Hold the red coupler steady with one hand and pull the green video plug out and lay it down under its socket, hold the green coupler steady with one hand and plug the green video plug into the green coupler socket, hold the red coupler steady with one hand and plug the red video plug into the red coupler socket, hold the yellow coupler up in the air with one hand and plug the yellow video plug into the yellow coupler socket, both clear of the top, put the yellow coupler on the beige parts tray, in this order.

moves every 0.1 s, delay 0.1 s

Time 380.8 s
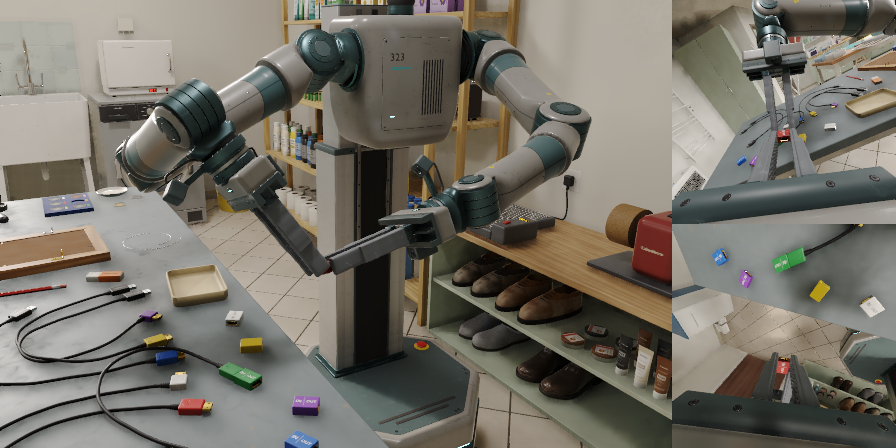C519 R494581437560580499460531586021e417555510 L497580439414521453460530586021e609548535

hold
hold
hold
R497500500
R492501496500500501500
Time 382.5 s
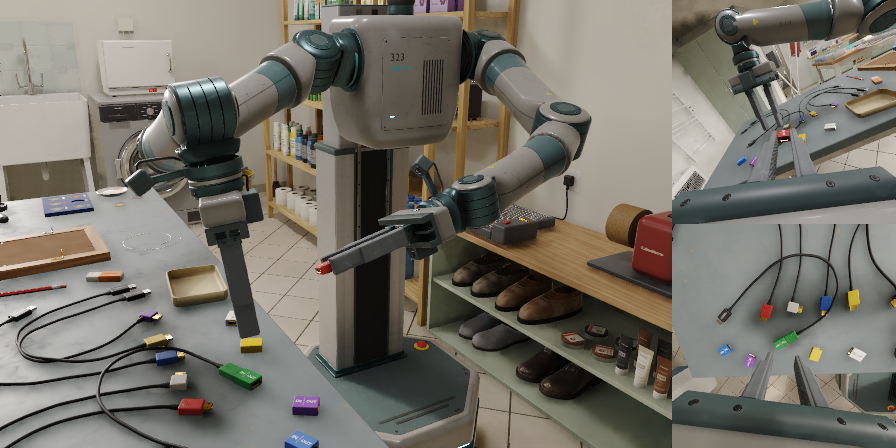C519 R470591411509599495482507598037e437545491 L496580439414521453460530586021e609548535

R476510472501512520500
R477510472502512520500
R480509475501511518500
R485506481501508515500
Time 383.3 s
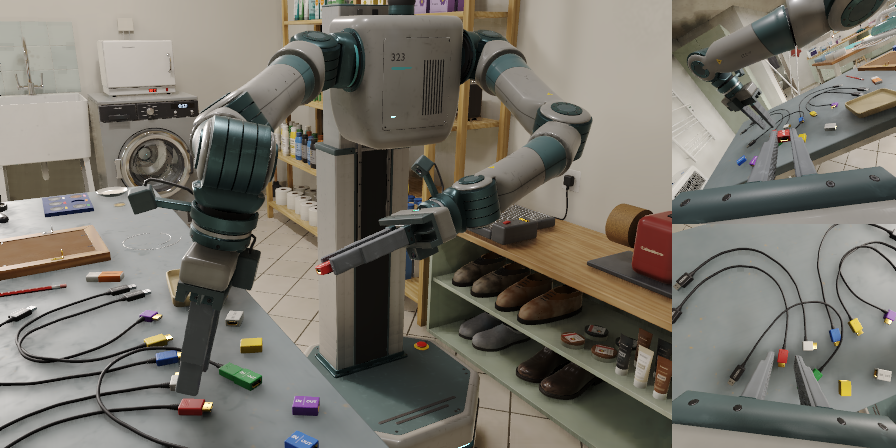C519 R457597396475597501502499600037e460537480 L497580439414521453460530586021e609548535

hold
L501498501
R500502502
R499508502
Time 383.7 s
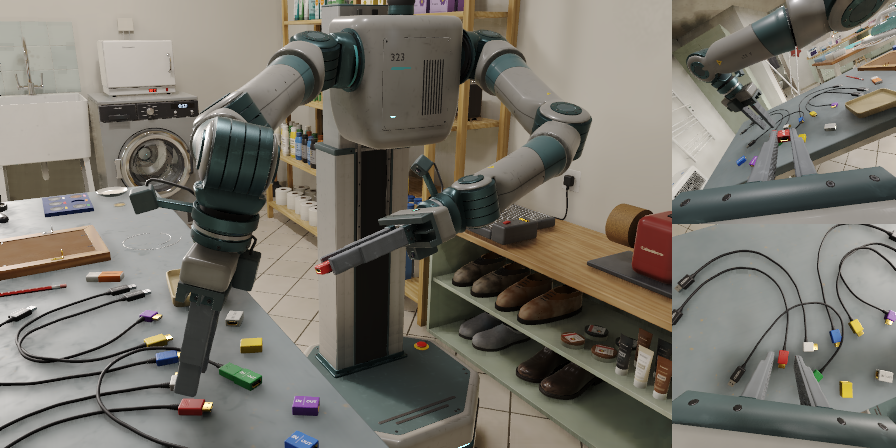C519 R457597396474597501502500600037e460537480 L497580439414521453460530586021e609548535

R499514503499501500500
R499518503
R498517502
R499513502
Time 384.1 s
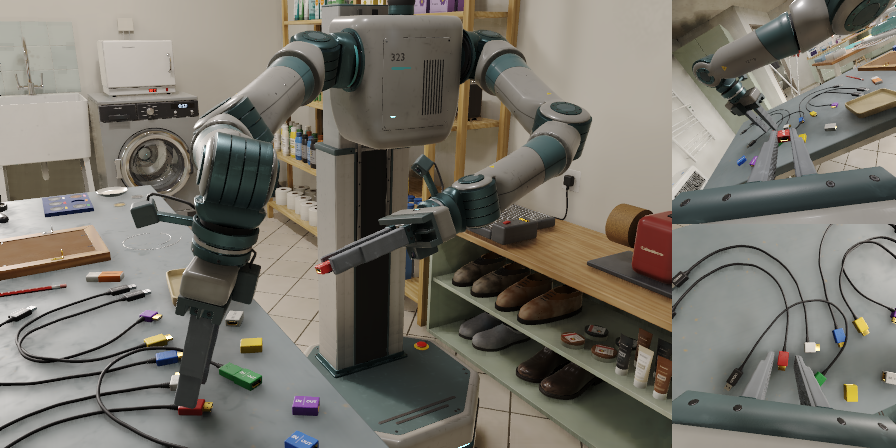C519 R457603396474597500503501600037e460540480 L496580439414521453460530586021e609548535

R499507503
hold
R500499502
hold
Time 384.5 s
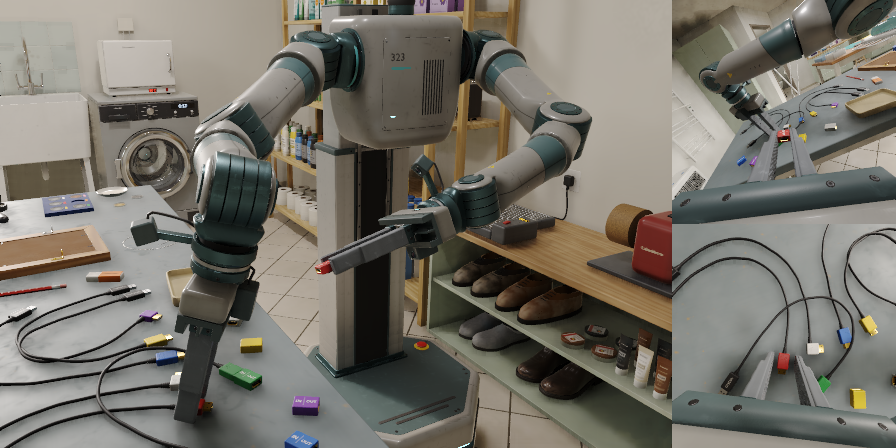C519 R456606396474597500503501600037e460541481 L496580439414521453460530586021e609548535

R501498502500500500463
hold
hold
hold
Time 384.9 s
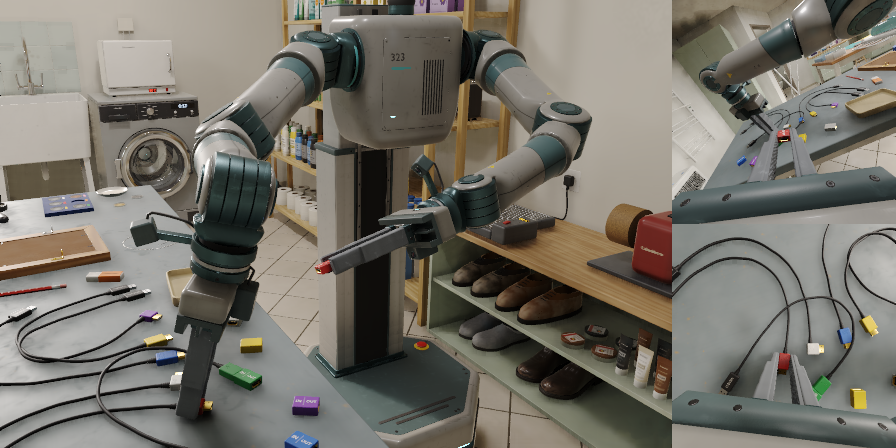C519 R456606396474597500503500600019e461541480 L497580439414521453460530586021e609548535

hold
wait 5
R501491504
R503483507499498500500e494502501
R509475513498496498500e479506509
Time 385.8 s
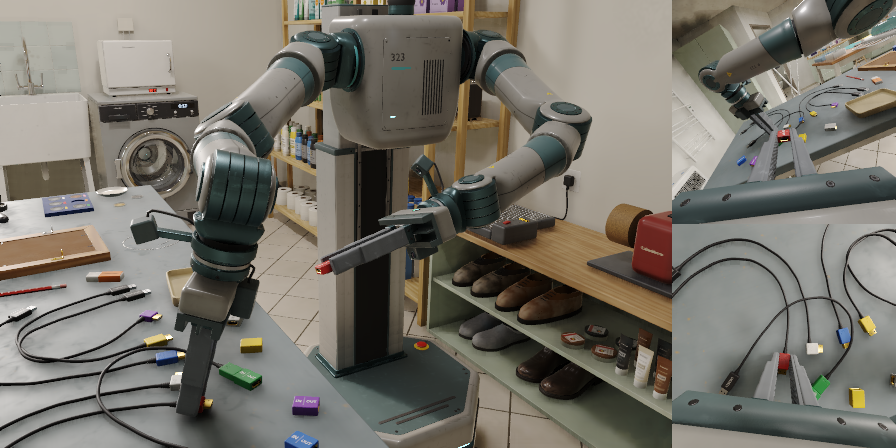C519 R457604396474597500502501600019e459541481 L497580439414521453460530586021e609548535

R514470519497493496500e470509513
R518468526496491494500
R523467532494488493500
R527468538493486492500e452498523
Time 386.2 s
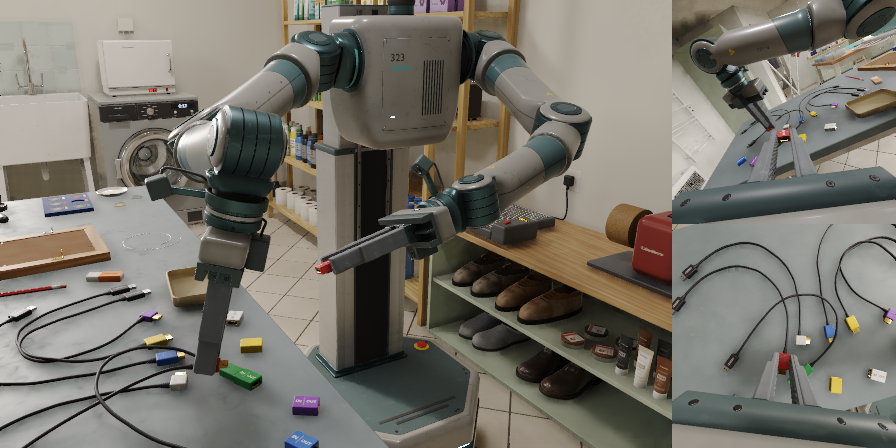C519 R463593404480597491491508599019e444545488 L496580439414521453460530586021e609548535

R531471543493484490500e452495525
R534475547493483489500e456494525
R536481548493482489500
R536486547493482490500
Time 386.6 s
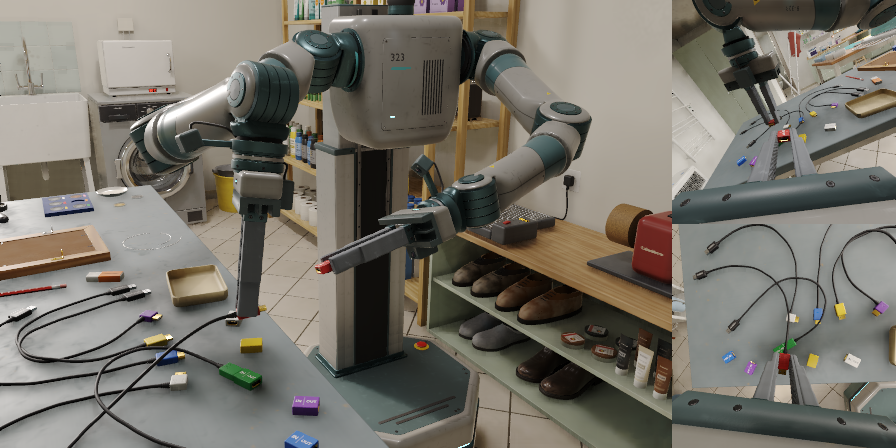C519 R474584420494597477472520594019e426543498 L496580439414521453460530586021e609548535

R534492543494484491500
R530496536495488492500
R523498525497492494500
R515497514
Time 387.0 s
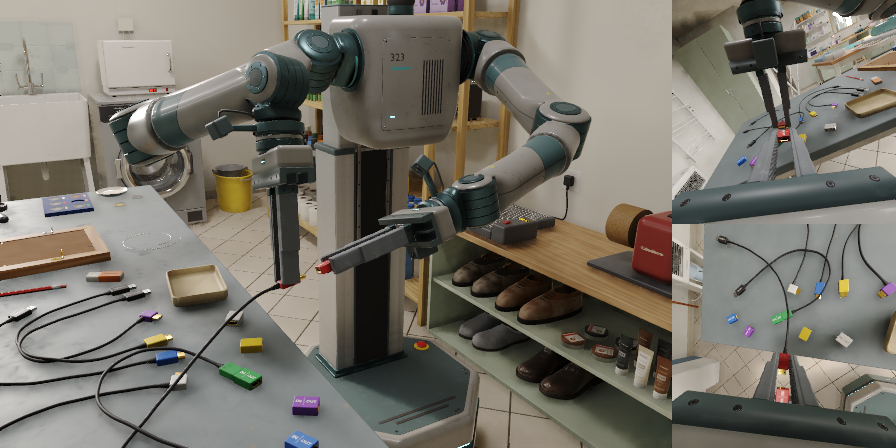C519 R485582433507595470460530586019e417542505 L497580439414521453460530586021e609548535

R508498506
hold
hold
hold
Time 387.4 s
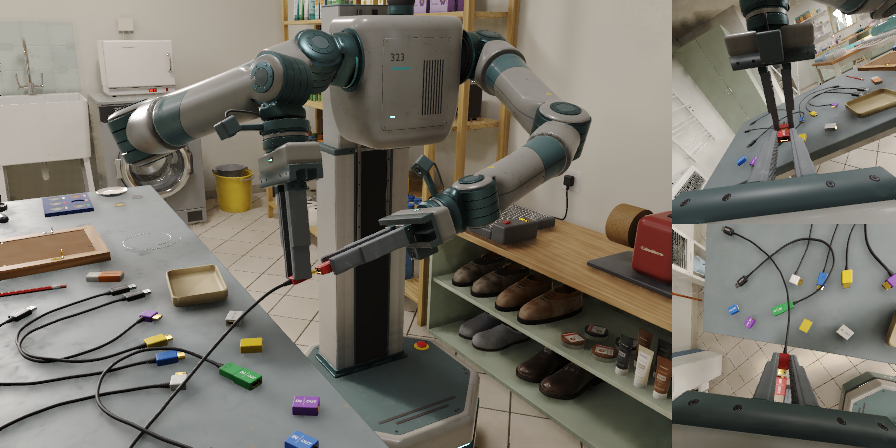C519 R487582434509595470459531586019e417542505 L497580439414521453460530586021e609548535

hold
hold
R501499501
R501499500
hold
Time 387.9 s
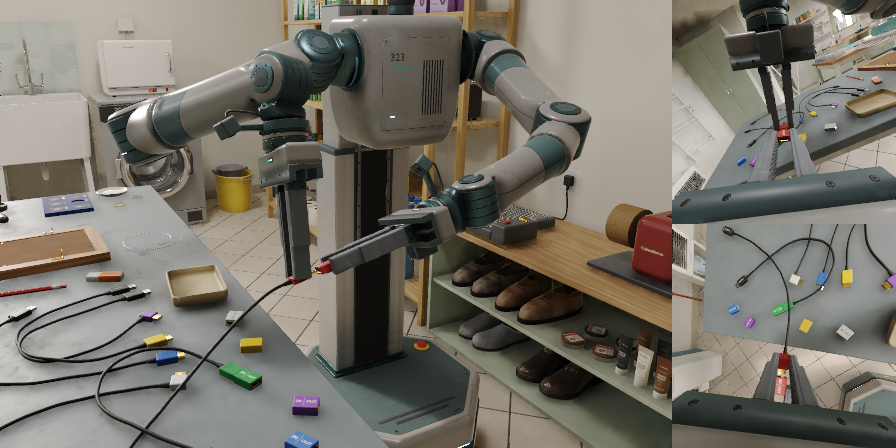C519 R487582434509595470459531586019e417542505 L496580439414521453460530586021e609548535

hold
hold
hold
R501498502
R502499503500501500500
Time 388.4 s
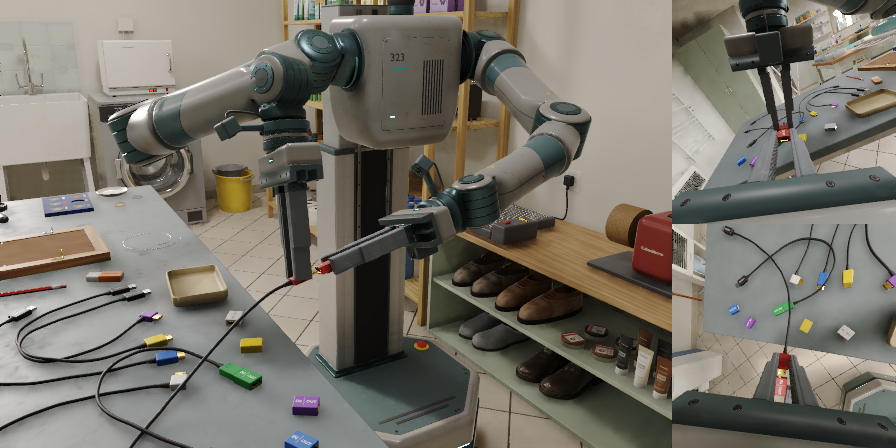C519 R487582434509595470459531586019e417542504 L497580439414521453460530586021e609548535

R504498504
R504498504
R505498504 L499499501
R504498503501500499500
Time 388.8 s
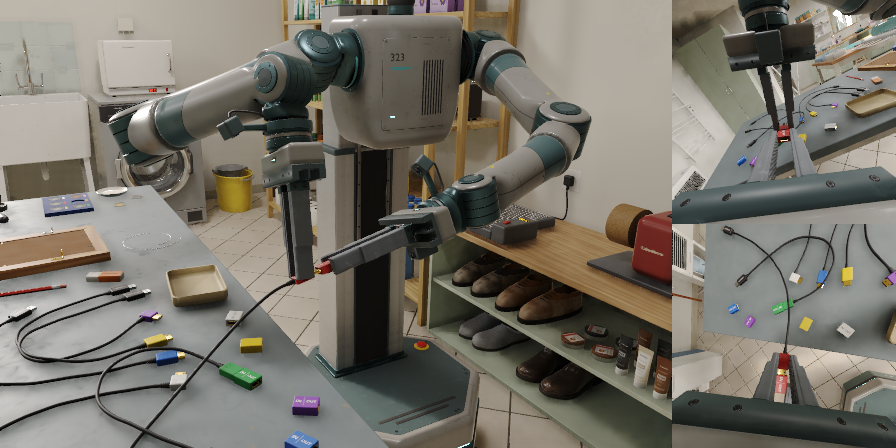C519 R488582434508595470460531586019e418542504 L497580439414521453460530586021e609548535

R506497504 L497499500
R507497505 L496499499
R509497506501499498500 L495499499
R510496507 L494500499
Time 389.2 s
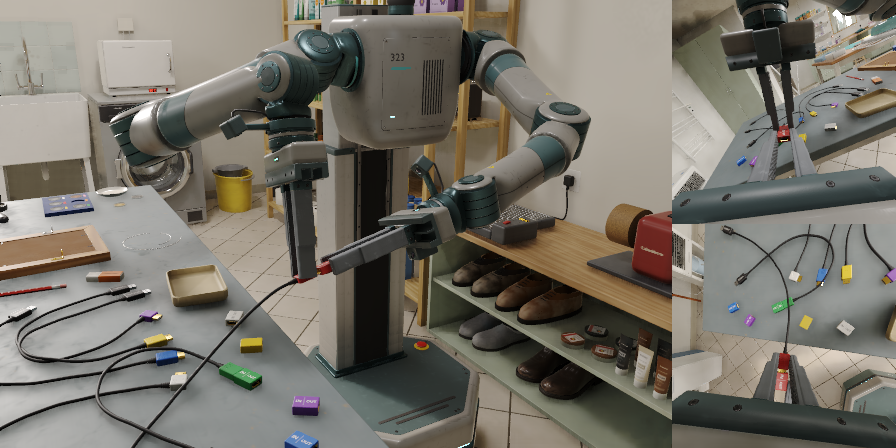C519 R489582435508595470461530587019e419543503 L496580439414521453460530587021e608548535

R511496508501498497500 L493499498
R510496507
R511496507
R510496507
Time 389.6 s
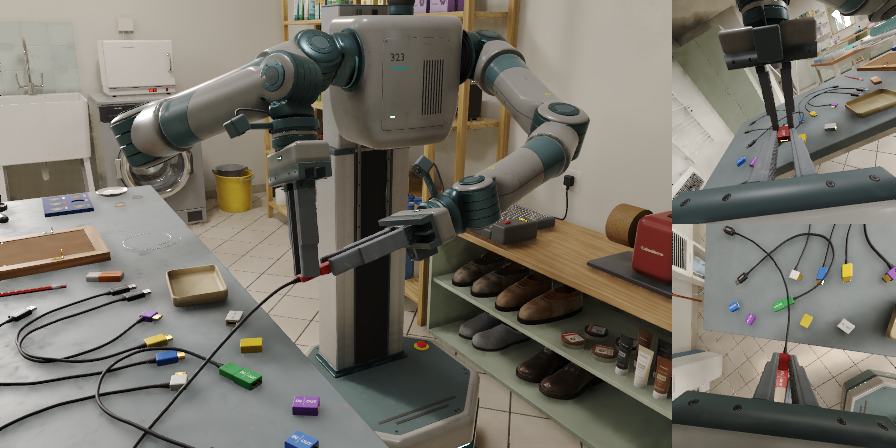C519 R490582435508595470461531587019e419543503 L496580439414521454460530587021e608548535

R507497506 L495499500
R503498504501499499500 L497499502
R501498503 L499498502
R499498501500500500500 L501498502
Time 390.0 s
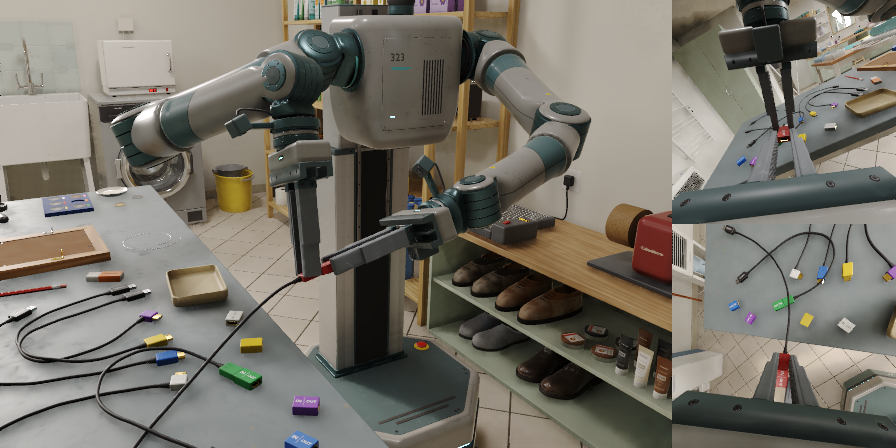C519 R490582435508595470460530587019e419543503 L497580439414521453460530587021e609548535

L501498502
hold
hold
hold
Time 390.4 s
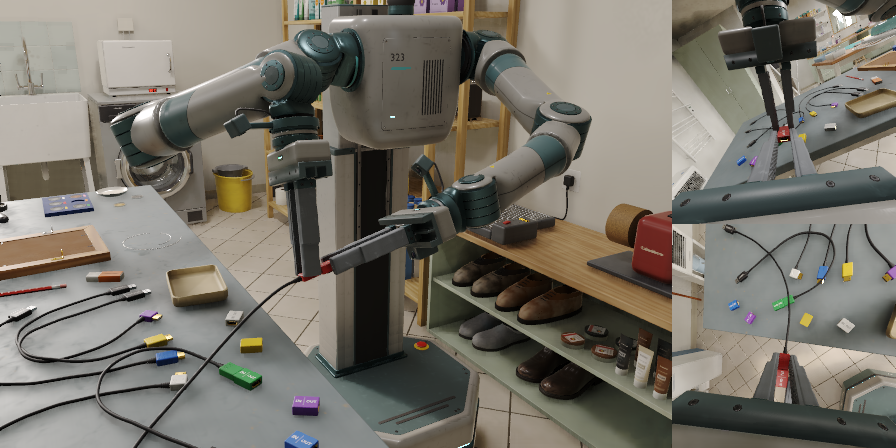C519 R490582435509595471460530587019e419543503 L497580439414521453460530586021e609548535

R500499501 L501498502
R501499501 L500498502500500500519
hold
R501498502
L501499501
R500498501 L502499502
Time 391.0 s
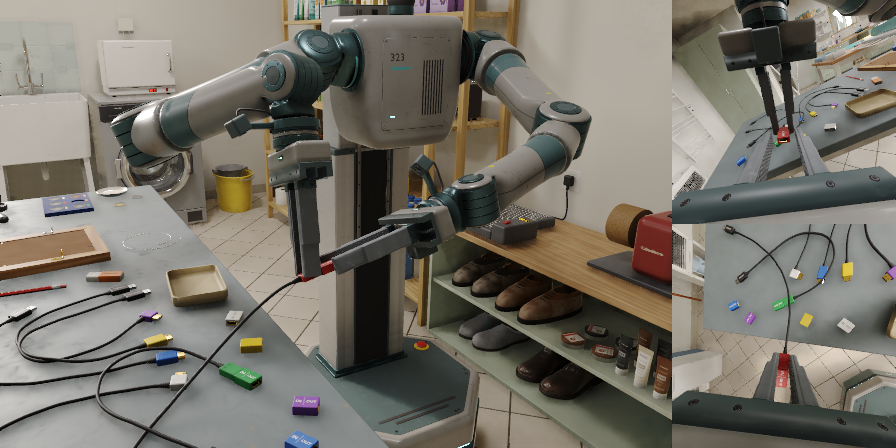C519 R490582435508595470460530587019e419543503 L496580439414521453460530586040e609548535

R495498498500500501500 L507497505
R489497493501501501500 L513495509
R480492483502503503500 L517494511
R472487472504506506500 L517494510
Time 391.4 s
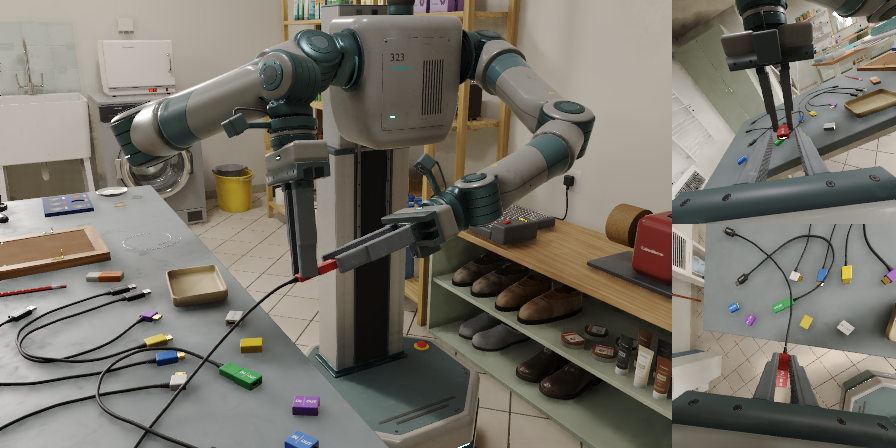C519 R487581434507596471461529587019e419542503 L499579441414521453460530586040e614547535

R467486463506509509500 L511496507
R466490459507511510500
R465502459507511511500e531489475 L502499502
R466515461506510511500
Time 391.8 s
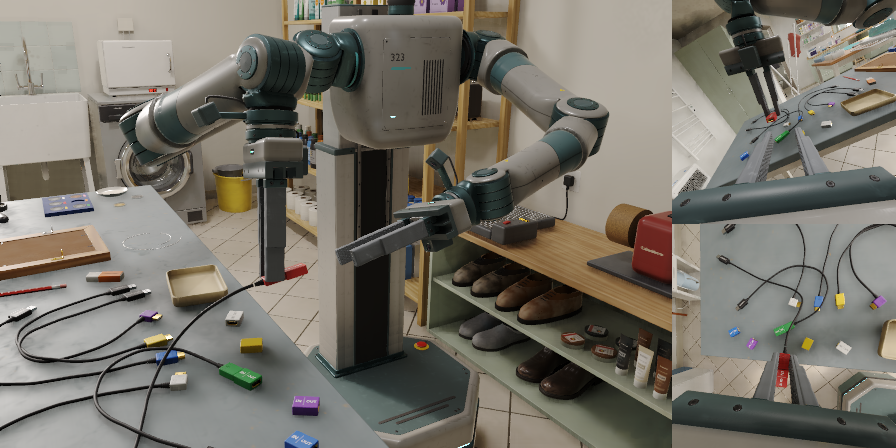C519 R476578420495598480468518593019e429539494 L503578443414521453460530586040e618546536

R468527464505509510500
R472535467505509509500 L500498502
R474541469504508508500
R477544472504507508500
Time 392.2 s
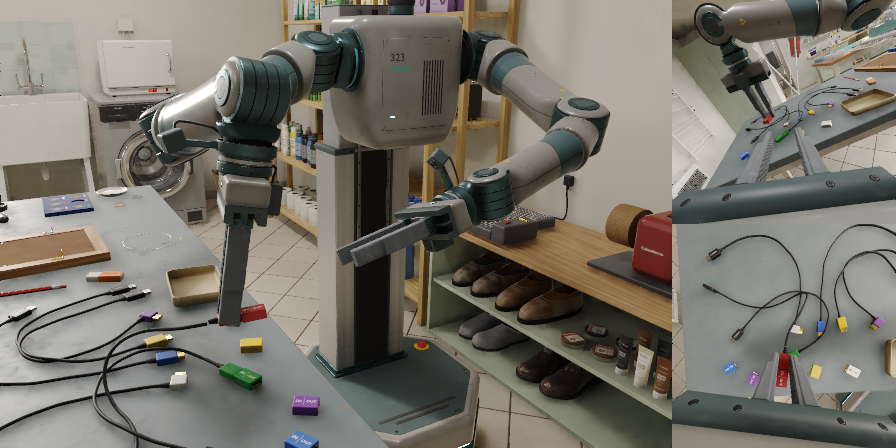C519 R464588406483598490478506597019e441539488 L503578443414521453460530586040e618546536

R481542478503505507500
R487536485501504505500
R492525492500502503500
R496515498499501502513
